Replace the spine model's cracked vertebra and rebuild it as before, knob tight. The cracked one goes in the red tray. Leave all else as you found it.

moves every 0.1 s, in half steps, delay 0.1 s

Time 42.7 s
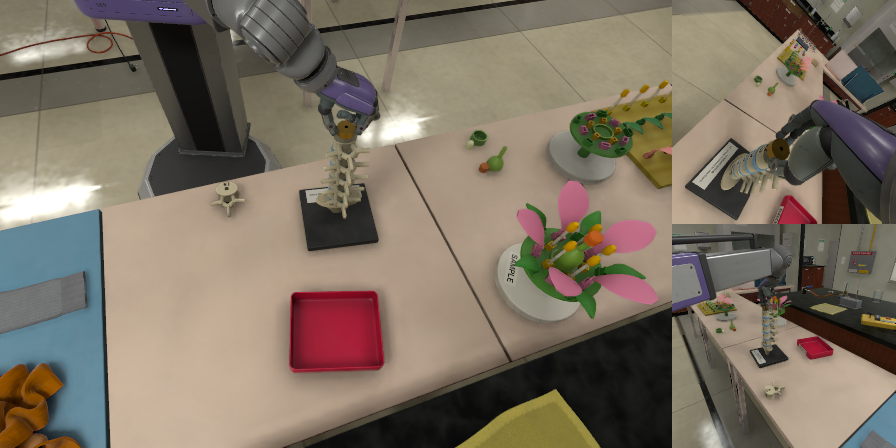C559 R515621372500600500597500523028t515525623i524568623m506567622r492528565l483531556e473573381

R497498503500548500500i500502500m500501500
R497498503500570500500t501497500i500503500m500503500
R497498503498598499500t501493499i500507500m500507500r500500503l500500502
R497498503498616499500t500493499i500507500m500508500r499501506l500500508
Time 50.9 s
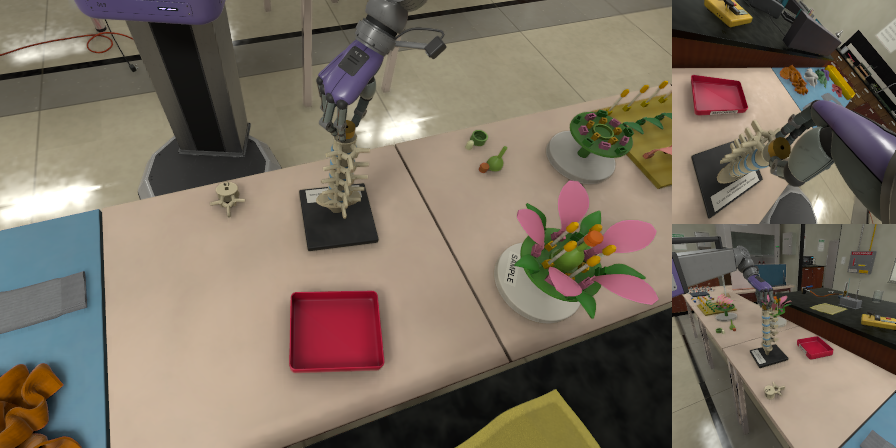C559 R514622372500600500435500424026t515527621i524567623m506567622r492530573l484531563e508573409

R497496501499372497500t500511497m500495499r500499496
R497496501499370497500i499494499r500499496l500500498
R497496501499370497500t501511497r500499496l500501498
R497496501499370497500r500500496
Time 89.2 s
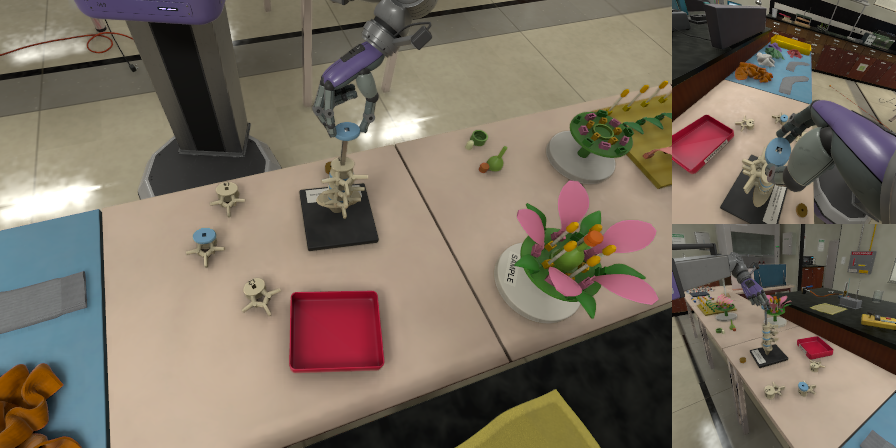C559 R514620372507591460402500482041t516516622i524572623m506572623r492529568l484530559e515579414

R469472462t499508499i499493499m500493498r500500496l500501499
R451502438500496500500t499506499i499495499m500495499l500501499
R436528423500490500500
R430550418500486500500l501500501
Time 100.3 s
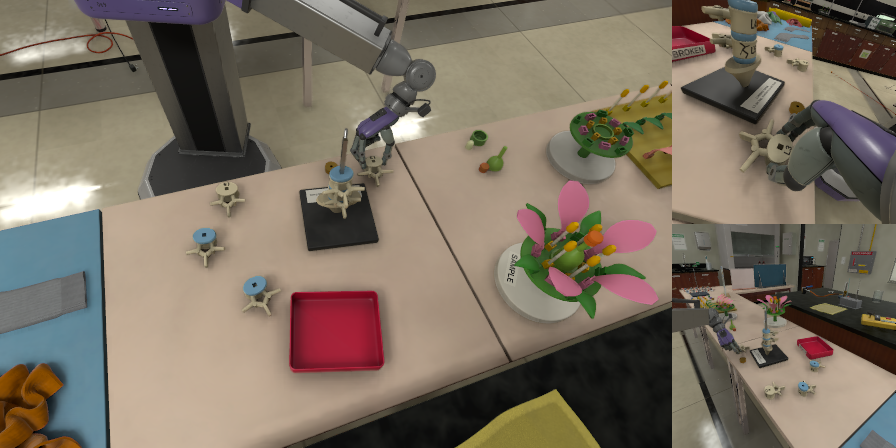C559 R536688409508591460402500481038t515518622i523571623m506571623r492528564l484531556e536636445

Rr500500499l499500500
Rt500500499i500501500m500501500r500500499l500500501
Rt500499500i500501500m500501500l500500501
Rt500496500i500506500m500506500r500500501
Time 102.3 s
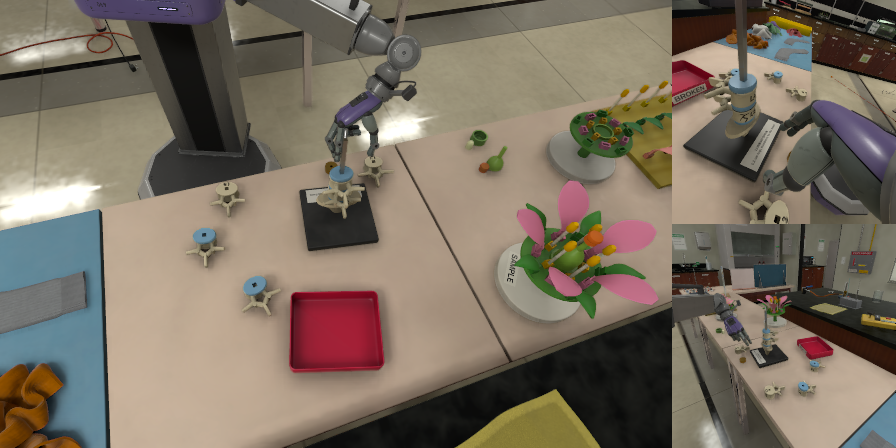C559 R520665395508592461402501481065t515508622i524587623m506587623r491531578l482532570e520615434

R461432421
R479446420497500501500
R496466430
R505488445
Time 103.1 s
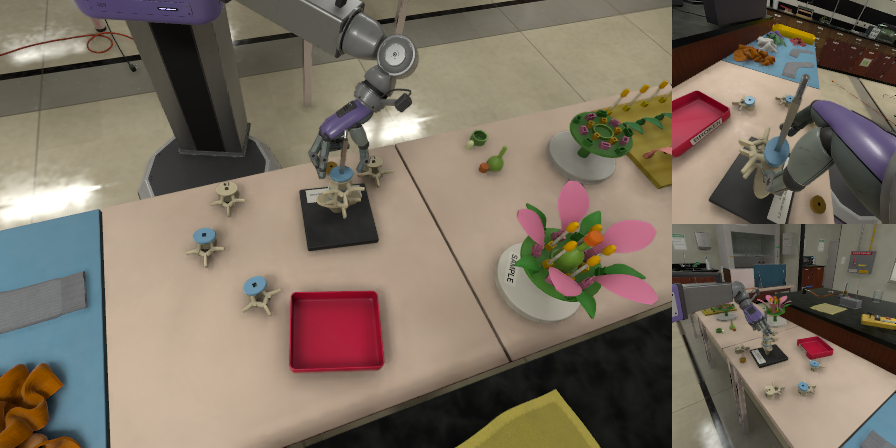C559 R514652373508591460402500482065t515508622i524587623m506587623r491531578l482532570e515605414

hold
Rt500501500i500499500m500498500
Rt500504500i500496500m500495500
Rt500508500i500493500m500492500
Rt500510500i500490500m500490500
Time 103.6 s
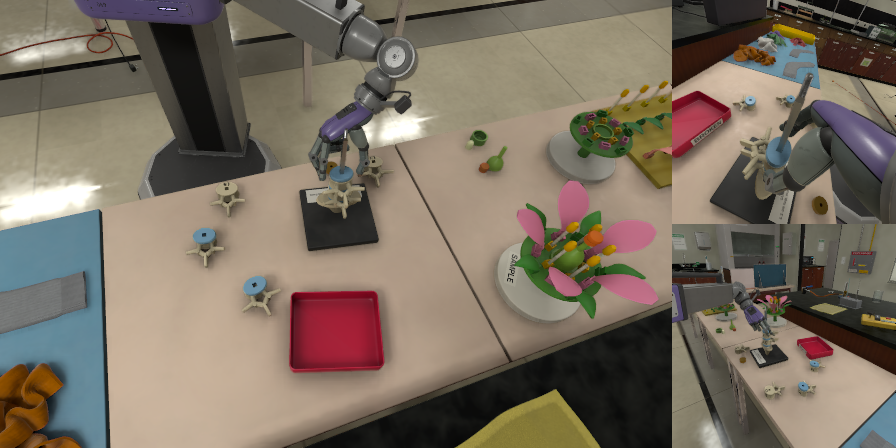C559 R514653372508591460402500482062t515509622i524586623m506586623r491531578l482532570e515605414

Rt500509500i500490500m500489500
Rt500506500i500490500m500489500
Rt500493500i500495500m500494500
Rt500497500i500498500m500498499
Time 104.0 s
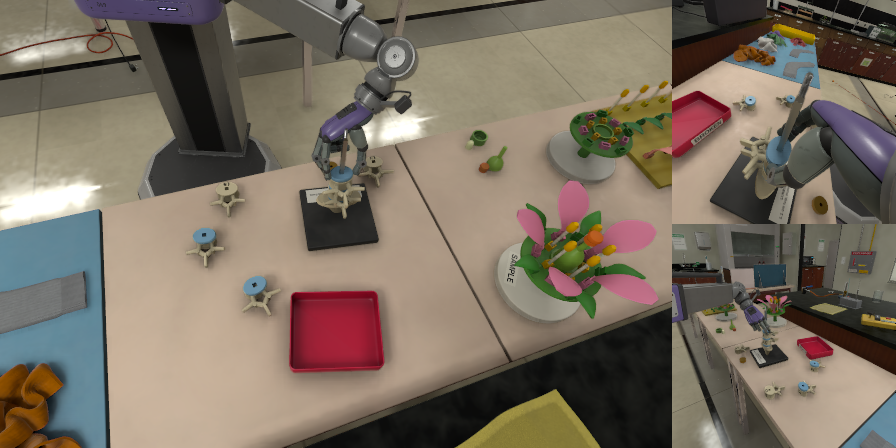C559 R514653372508591460402500482044t515516622i524575623m506575624r491531578l482532570e515605414

Rt500504499i500497499m500498498r500500498l501500499
Rt501511499i499494499m500495498r500499496l502499496
Rt501511498m500494498
Rt501511498i499491499m500492498r500499496l502499496
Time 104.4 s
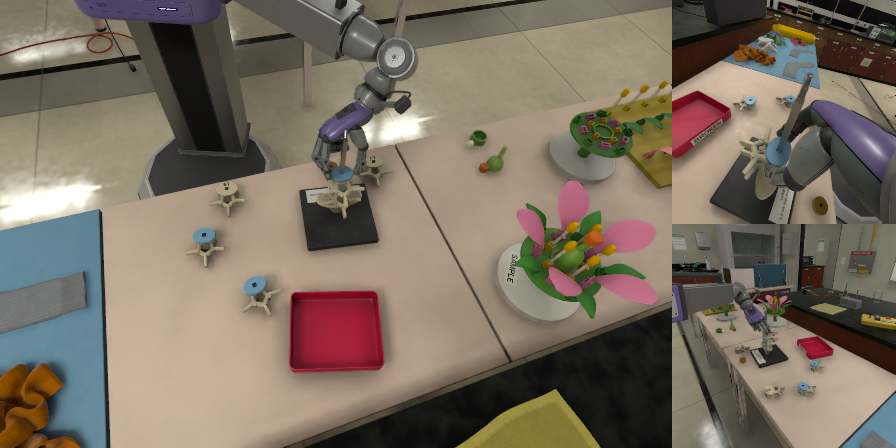C559 R514653372508591460402500482043t515515622i524573623m506573623r491531577l482532569e515605414

R499496502m500491498r500499496l502500496
R499484502r500499496l501500496
R500466500r500499496l501499496
R500440500m500492498r500499496l500499496
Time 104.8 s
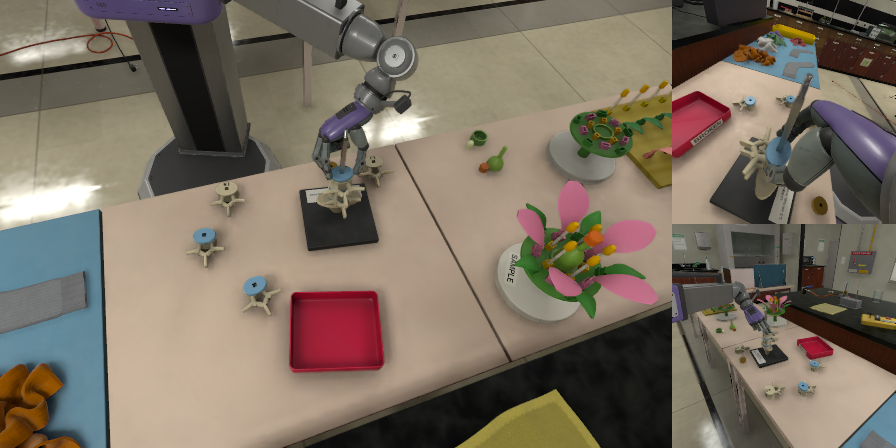C559 R514652372508591460402500482042t515516622i524572623m506572623r491530573l484531563e515605414

R499420502r500499496
R499406502t501511498r500499496
R499400502r500499496l501501498
R500396500
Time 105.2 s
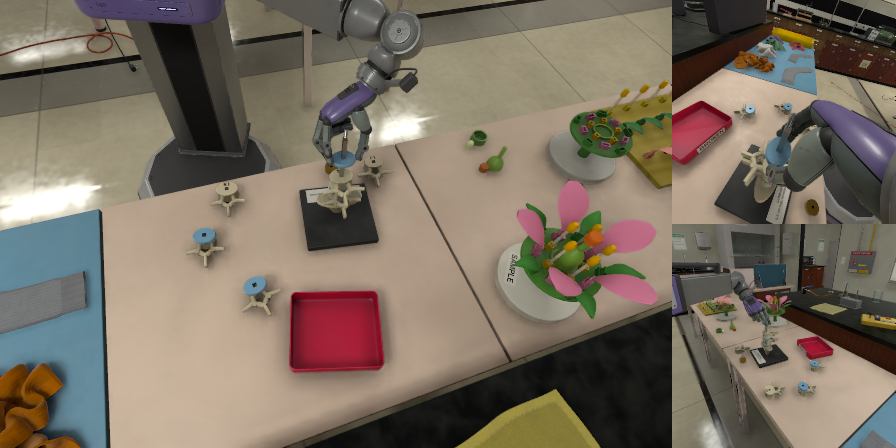C559 R514639373508591460402500482042t515516622i524572623m506573623r492528569l483530559e515593414

R499398502r500500496l500501499
R498410504
R500426511
R505460533
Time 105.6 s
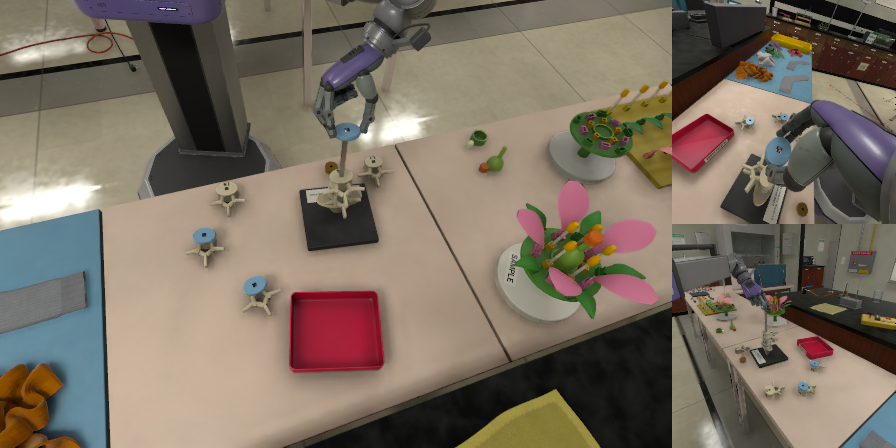C559 R514621373508591460402500482042t515516622i524572623m506572623r492528566l483531557e515578414

R513494559
R520536577
R525566580500502500500
R531588571
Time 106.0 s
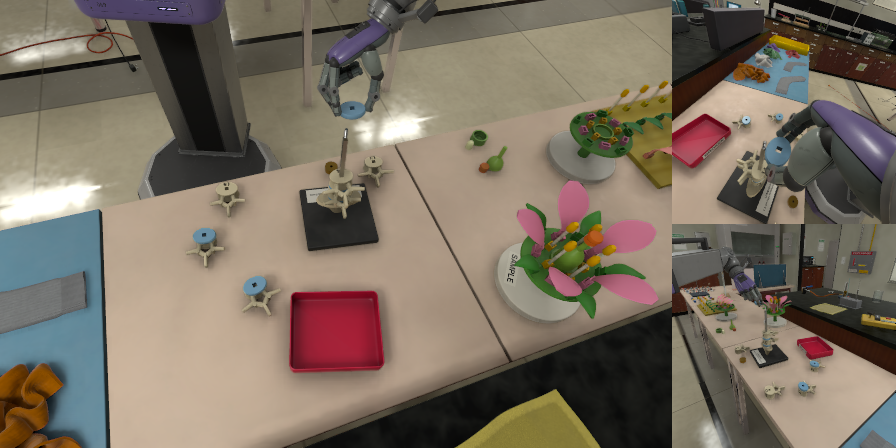C559 R516618382508591460402500482042t515516622i524572623m506572623r492528565l483531557e517576422

R533598559
R533604548
R535608544
R537608541503502499500
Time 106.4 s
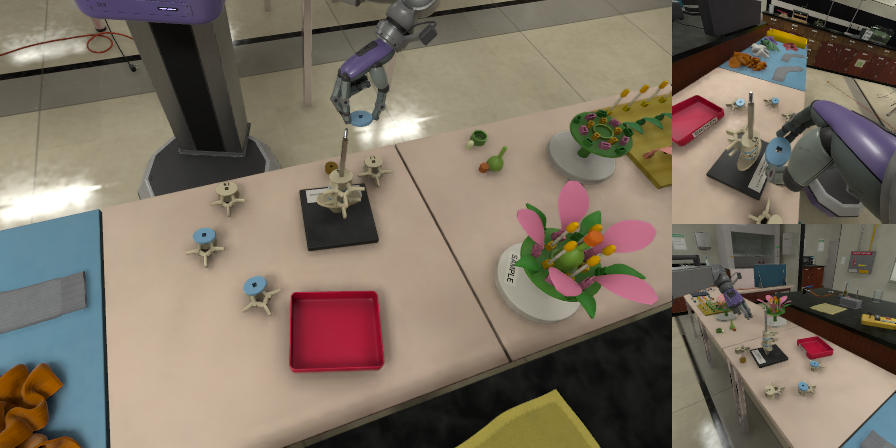C559 R522636393507591459401500483042t515516622i524572623m506572623r492528565l483531557e522591432

R537608539
R537606539
R538606543500500500500
R534602542
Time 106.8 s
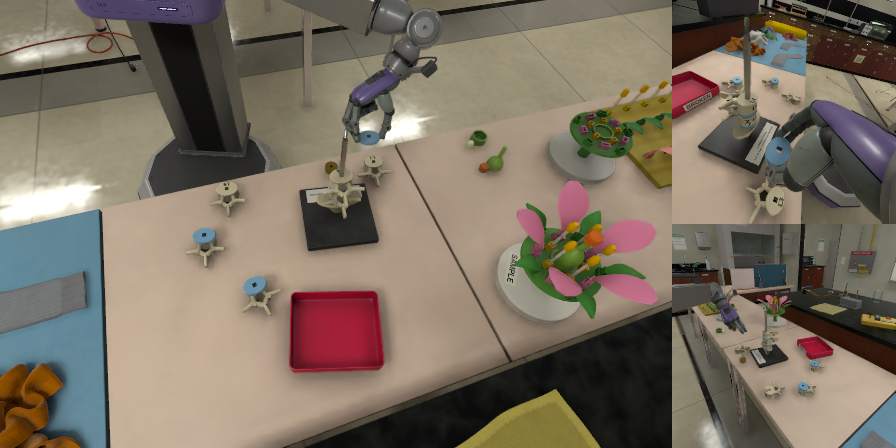C559 R530657401507591460401500484042t515516622i524572623m506572623r492528565l483531557e530609438

R530600540
R521584527
R511566518
R503544508
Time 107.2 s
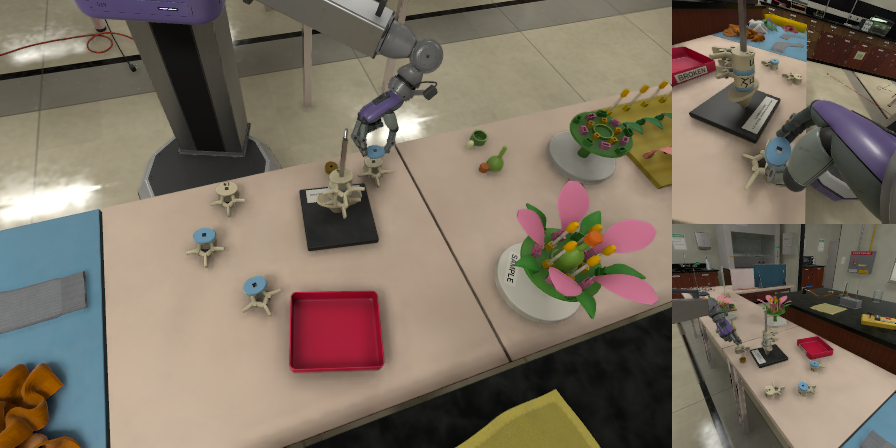C559 R536676408506591459401500484042t515516622i524572623m506572623r492528565l483531557e536626444

R499530502
R498514499
R498504499
hold
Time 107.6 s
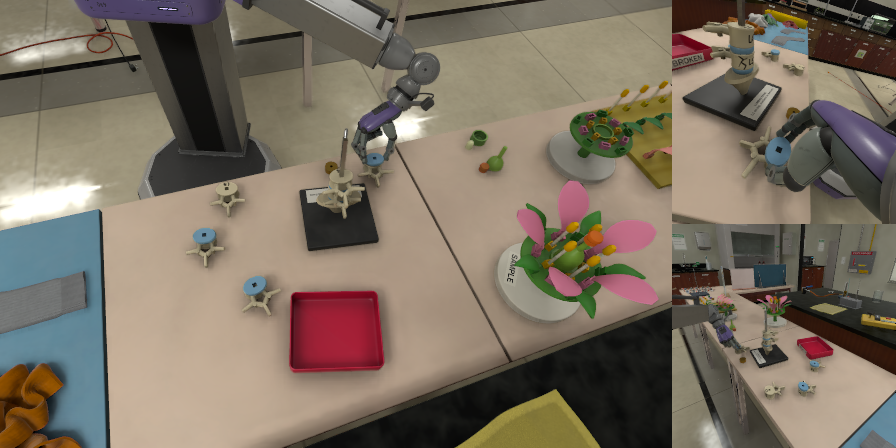C559 R537683409507591459401500484042t515516622i524572623m506572623r492528565l483531557e537632445

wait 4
R499498497
hold
hold
hold
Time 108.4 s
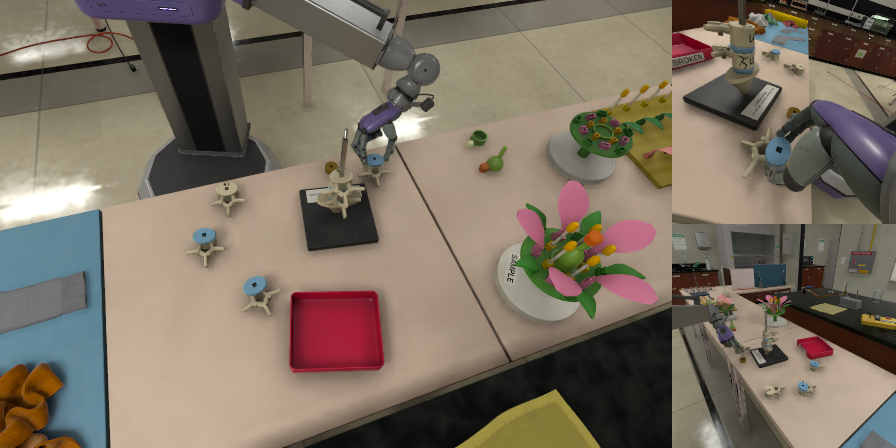C559 R537684409507591460401500484042t515516622i524572623m506572623r492528565l483531557e537632444

Rt500509499i499494500m500494499
Rt500503500i500498500m500498500r500500499
Rt500499500i500501500m500501500r500500501l501500500
Rr499500500l500500499
Ri500501500m500501500r500500499l499500500
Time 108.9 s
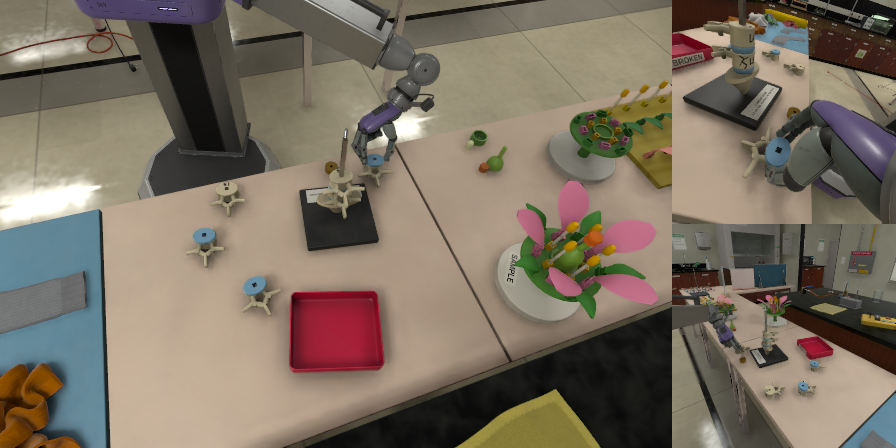C559 R537684409507591460401500484044t515514622i524573623m506573623r492528565l483531557e537632444

Rt500499500i500501500m500501500r500500499l500500501
Rt500497500i500503500m500503500l500500501
Rt500493500i500508500m500509500r500500503l500500502
Rt500492500i500512500m500512500r500500505l500500508
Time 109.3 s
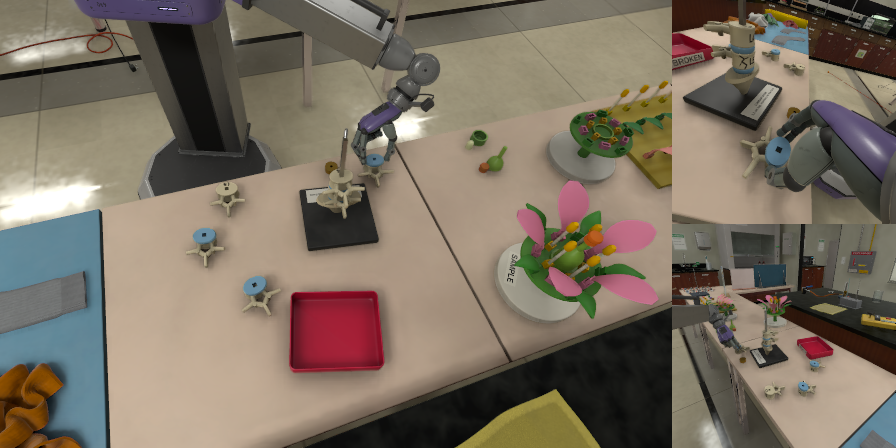C559 R537684409507591460401500484047t515513622i524575623m506575623r492528565l483531557e537632444

Rt500495500r500502508l500500506
Rt500499500r500502507l500501509
Rt500502500r500501504l500501505
R497496501r499502505l500502507
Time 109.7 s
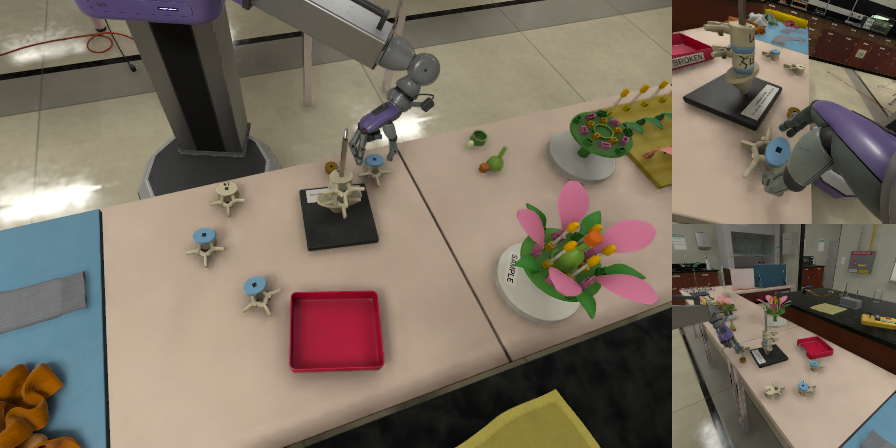C559 R537683409507591460401500484065t515506622i524586623m506586623r492529573l482531564e537632444

R496484498r500501503l500501504
R492470494r500501502
R477450479l500500502
R458438461
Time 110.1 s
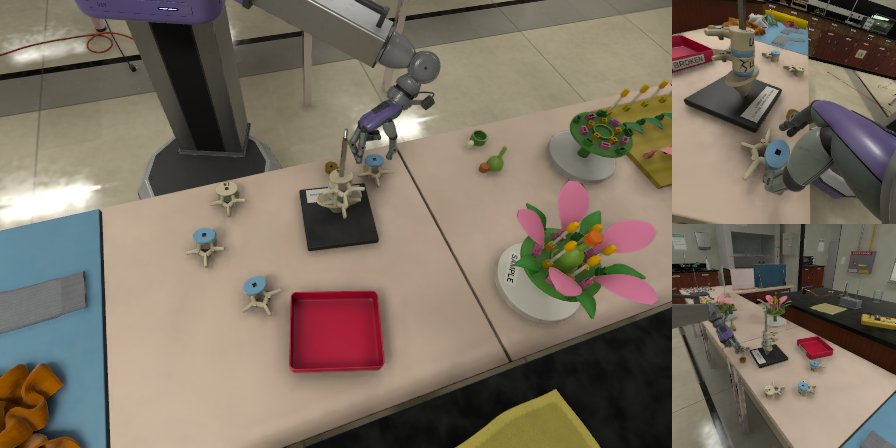C559 R536681409507591460401500484064t515508622i524587623m506586623r492531578l482532569e536630444

R437434445
R426436436
R418440428500498500500
R419442422
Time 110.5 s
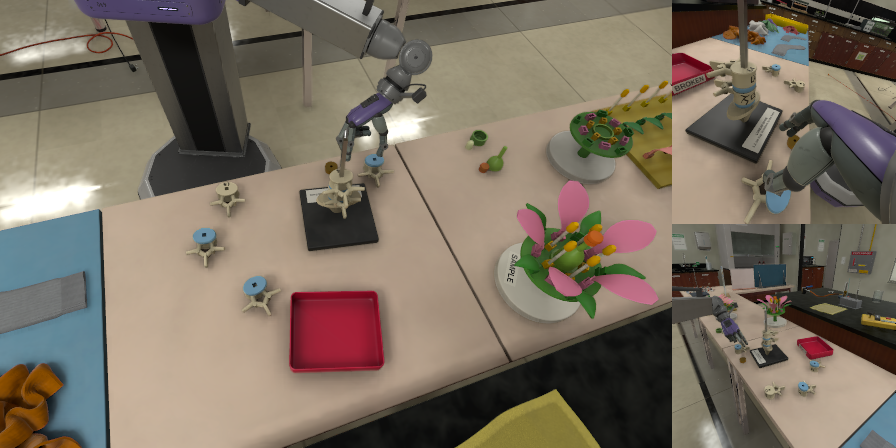C559 R526670400507591460401500484064t515508622i524587623m506586623r492531578l482532570e527620437

R433446415
R451448410
R476456417
R493470429
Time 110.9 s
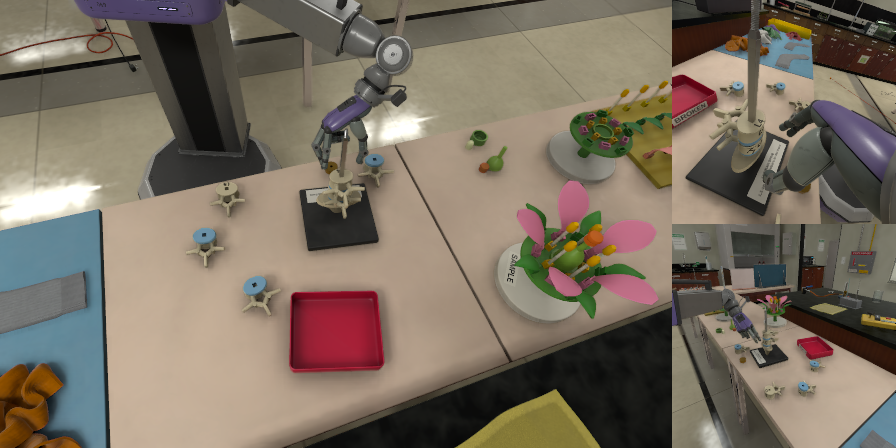C559 R514660384508592460401501483064t515508622i524587623m506586623r492531578l482532570e515611424

R505490450
R504504467
R503508484498498499500
hold
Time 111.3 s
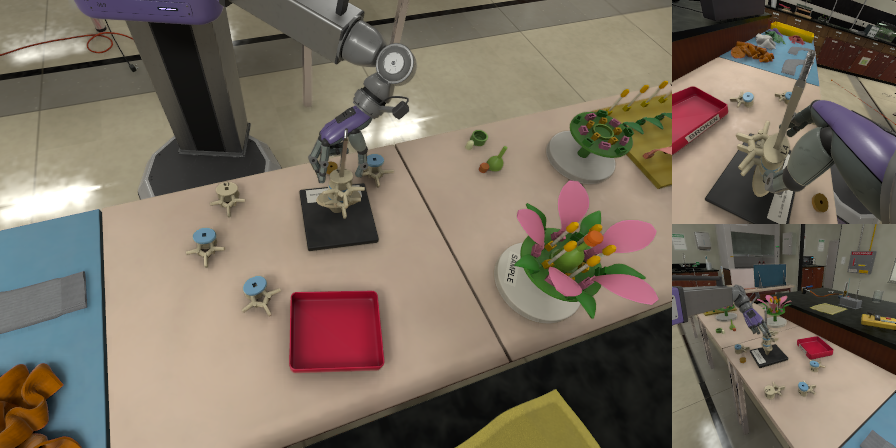C559 R514657373507592460401500483064t515508622i524587623m506586623r492531578l482532570e515608414

hold
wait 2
R497498501
R497498503
hold
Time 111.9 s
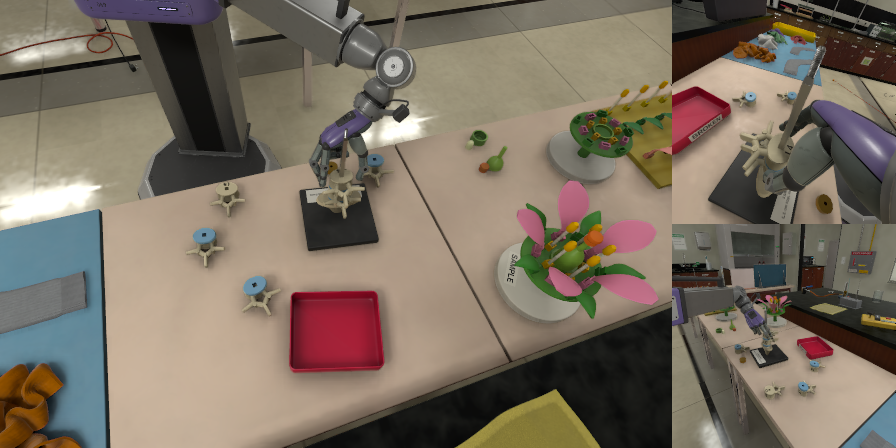C559 R514657372508591460402500482064t515508622i524587623m506586623r492531578l482532570e515609414

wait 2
Rt500502500i500502500m500498500
Rt500506500i500499500m500495500
Rt500509500i500495500m500491500
Rt500511500i500491500m500489500
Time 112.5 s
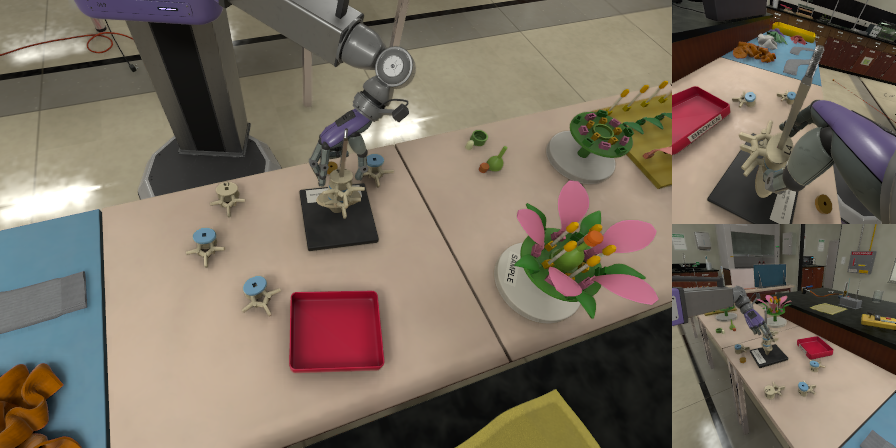C559 R514657372508591460402500482062t515510622i524587623m506585623r492531578l482532570e515609414

Ri500491500m500489500
Rt500503500i500491500m500494500
Rt500493500i500491500m500499500
Ri500493499
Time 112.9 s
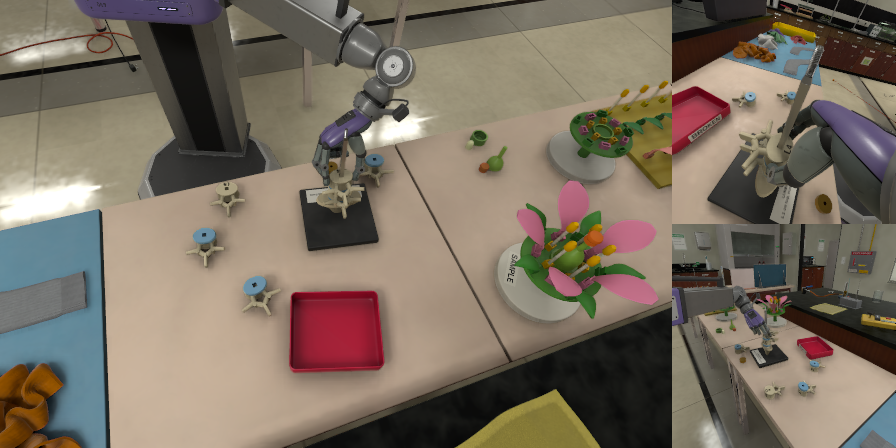C559 R514657373508591460402500482044t515516623i524575623m506574624r492531578l482532570e515609414

Rt500501499i499497500m500496499
Rt501512498i499494499m500493498r500500497l501500498
Rt501519497i499491499m500490497r500499496l502499496
Rt501518496i499489498m499490497r500499496
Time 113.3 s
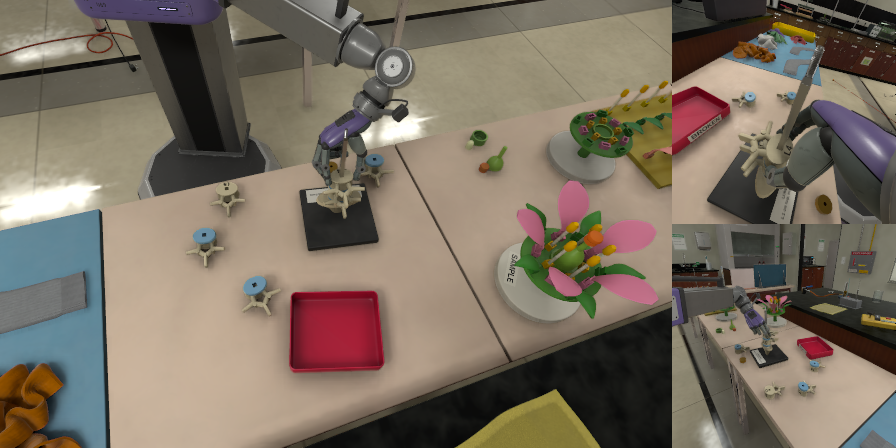C559 R514657372508591460402500482043t515515622i524572623m506572623r492531578l482532570e515609414

R499496502t501518496i499488498m499488497r500499496l502499496
R497482501t501518496r500499496l501499496
R497464501r500499496l501499496
R500438500r500499496l501499496
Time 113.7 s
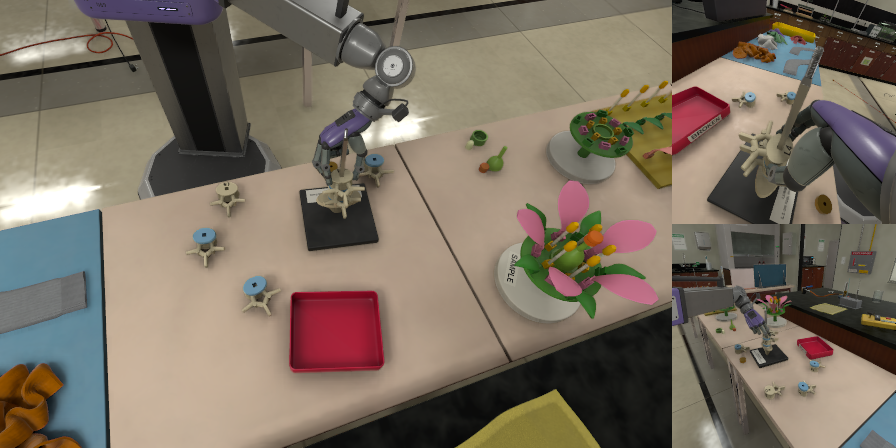C559 R514657373508591460402500482040t515516622i524571623m506571623r492530573l483530565e515608414

R500416500t502519496r500499496l501500497
R500400500i498489498r500499496
R499394502r500499496l500501498
R499392502
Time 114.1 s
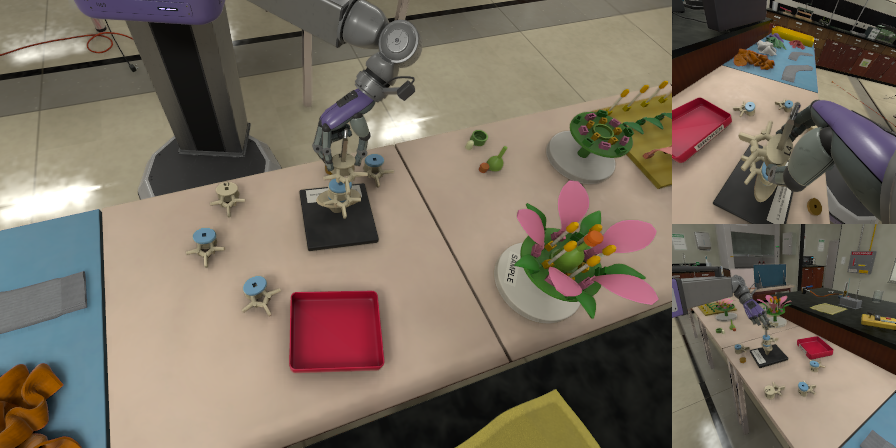C559 R514643372508591460402501482040t515516622i524571623m506571623r492529569l484530560e515597414

R499392502r500500496l500501498
R500396500
R496404500
R480426495500498500500r499500497
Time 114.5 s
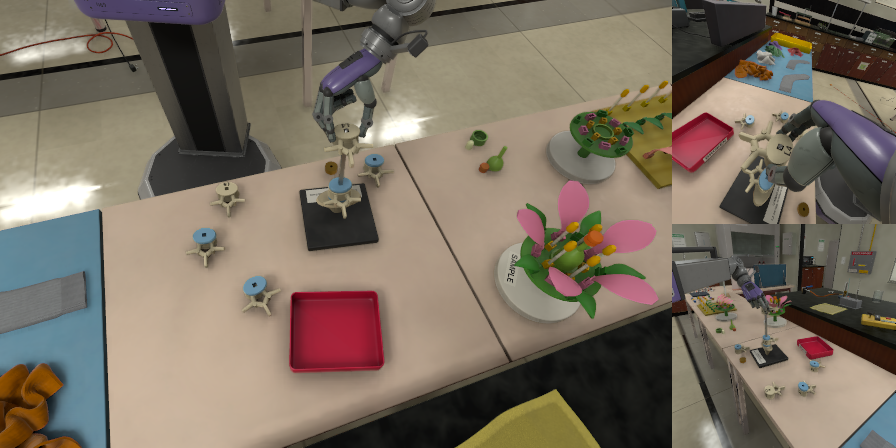C559 R514623373508591460402501482040t515516622i524571623m506571623r492528566l483531558e515580414

R458452490500494500500
R430490479500482500500
R408522471500468500500
R401554471499460502500
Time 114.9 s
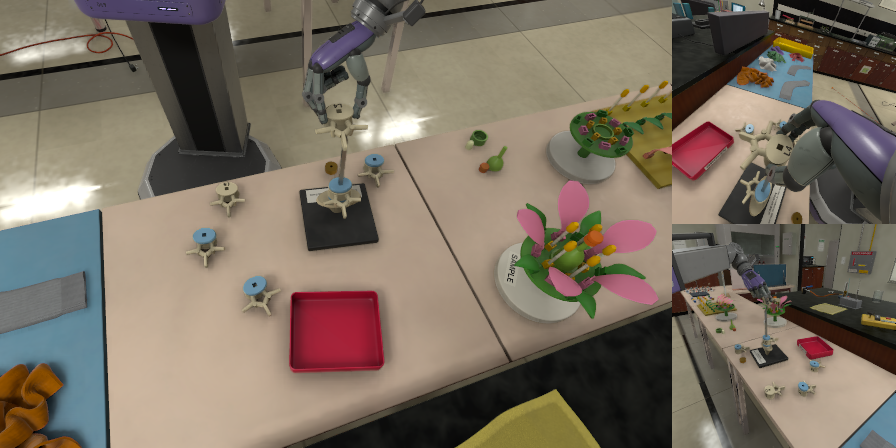C559 R508614371510591461403501477040t516516622i524571623m506571623r492528565l483531557e507571414

R406574471497456501500
R422590474498456499500
R433600474500456500500
R443606476500456500500t500519496r500501498
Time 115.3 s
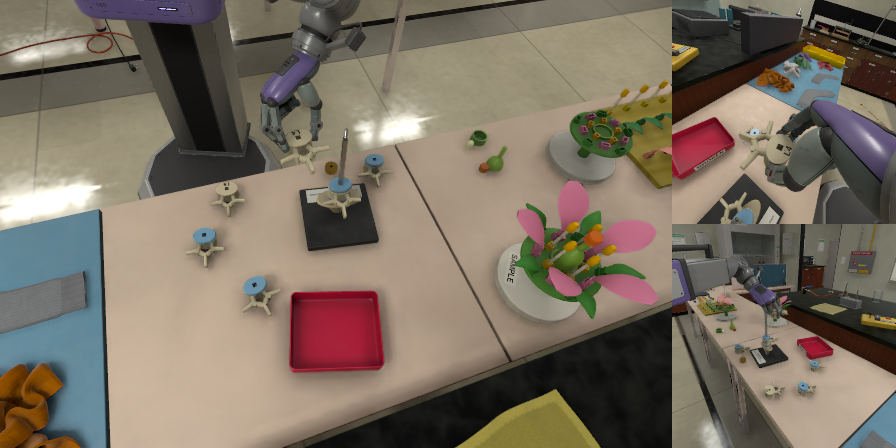C559 R491626365520591464412500452040t516516622i524571623m506570623r492528564l483531557e484583415

R447610476500456500500
R454614479500454500500
R460616482500456500500
R467618485499456497500
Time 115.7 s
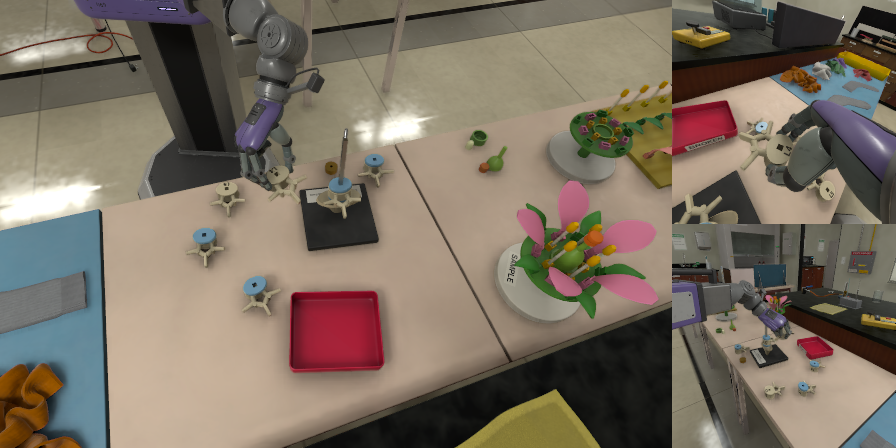C559 R481647361529592472430500429040t515516622i524571623m506571623r492529564l483531557e466600414

R472620485499456497500
R479620488501456498500
R483616490500458500500
R489600495500468500500
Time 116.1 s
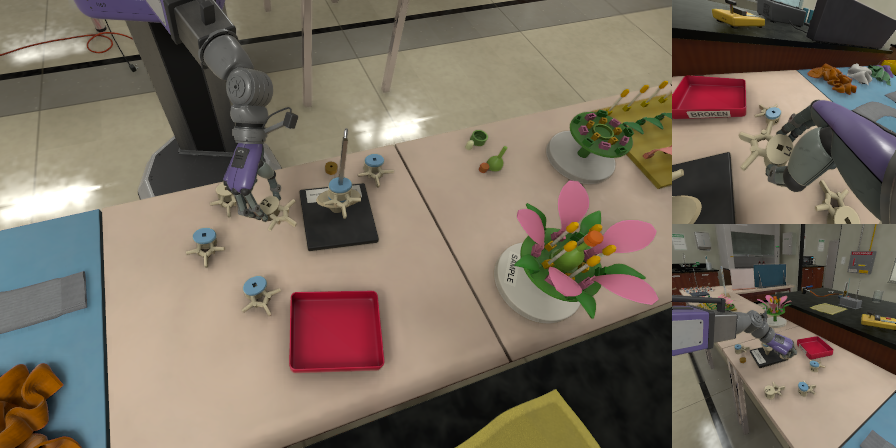C559 R476670358536591481453500412040t515516622i524571623m506571623r492529564l483531557e453618412

R495580498500482500500
R498554499500492500500
R497536501
R497518501
